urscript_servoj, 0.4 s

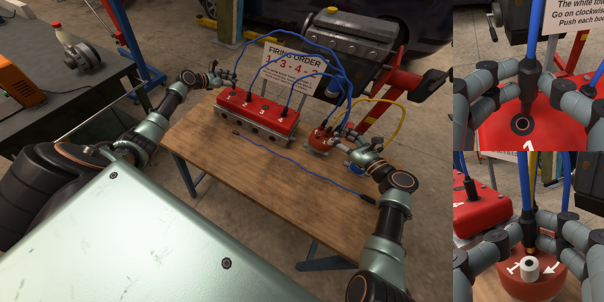R joints 26 1 68 76 -52 12, 706 -69 172, 64 76 -16, 77 -64 0, 9, tips 0 -13 144, 12 13 146, -12 13 146. L joints 25 34 70 80 -40 38, 729 417 207, 89 -32 -31, -34 -94 0, 14, tips 0 16 145, 12 -15 147, -12 -14 146. Torso joints 745. Base. Camera 114 41 695, 47 31 -83, 55 -83 0
servoj([0.4539, 0.0189, 1.1861, 1.3289, -0.9050, 0.2110]) # right
rq_move(237) # right
set_thumb([0.000, -0.013, 0.144]) # right
set_index([0.012, 0.013, 0.146]) # right
set_middle([-0.012, 0.013, 0.146]) # right
servoj([0.4365, 0.5876, 1.2175, 1.3967, -0.6992, 0.6580]) # left
rq_move(228) # left
set_thumb([0.000, 0.016, 0.145]) # left
set_index([0.012, -0.015, 0.147]) # left
set_middle([-0.012, -0.014, 0.146]) # left
set_torso([0.745])
set_base([0.000, 0.000, 0.0000])

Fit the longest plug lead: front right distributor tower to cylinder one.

servoj([0.4523, 0.0186, 1.1658, 1.3404, -0.9038, 0.2063]) # right
rq_move(255) # right
set_thumb([0.000, 0.020, 0.123]) # right
set_index([0.012, -0.017, 0.129]) # right
set_middle([-0.012, -0.016, 0.130]) # right
servoj([0.4325, 0.5835, 1.1815, 1.4402, -0.6894, 0.5979]) # left
rq_move(255) # left
set_thumb([0.000, -0.009, 0.132]) # left
set_index([0.012, 0.008, 0.137]) # left
set_middle([-0.012, 0.006, 0.137]) # left
set_base([0.000, 0.000, 0.0001])
